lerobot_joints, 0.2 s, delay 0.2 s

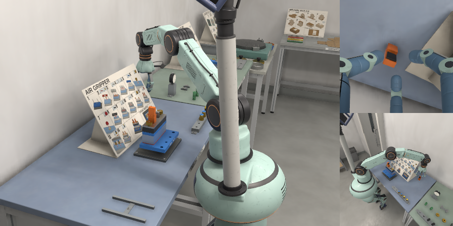R joints 42 50 50 5 74 -131, 478 -441 119, -1 1 -100, 4 100 1, 42, tips 0 -29 146, 25 14 147, -25 14 147. Torso joints 272. Base. Camera -218 1173 768, 30 -86 -41, -94 -34 3
{"j1.pos": 42.3, "j2.pos": 50.3, "j3.pos": 50.4, "j4.pos": 5.4, "j5.pos": 74.3, "j6.pos": -131.2, "grip.pos": 29, "thumb_x.pos": 0.0, "thumb_y.pos": -28.7, "thumb_z.pos": 146.5, "index_x.pos": 24.9, "index_y.pos": 14.4, "index_z.pos": 146.6, "middle_x.pos": -25.1, "middle_y.pos": 14.3, "middle_z.pos": 146.6, "t1.pos": 272.3, "forward.pos": 0.0, "left.pos": 0.0, "turn_left.pos": 0.0}

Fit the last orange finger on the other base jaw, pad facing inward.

{"j1.pos": 41.0, "j2.pos": 57.0, "j3.pos": 41.4, "j4.pos": 5.4, "j5.pos": 76.2, "j6.pos": -129.7, "grip.pos": 30, "thumb_x.pos": 0.0, "thumb_y.pos": -28.7, "thumb_z.pos": 146.4, "index_x.pos": 24.9, "index_y.pos": 14.5, "index_z.pos": 146.5, "middle_x.pos": -25.6, "middle_y.pos": 14.9, "middle_z.pos": 146.5, "t1.pos": 272.3, "forward.pos": 0.0, "left.pos": 0.1, "turn_left.pos": 0.0}
